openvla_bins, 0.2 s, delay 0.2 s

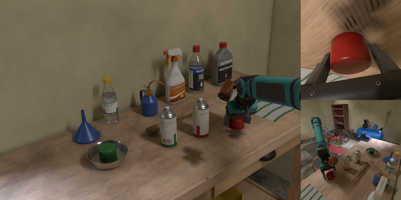R 357 88 1373, -3 61 79, -98 13 -14, 77. Camera 707, -6 -90 -43

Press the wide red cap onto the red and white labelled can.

128 128 128 128 128 128 130
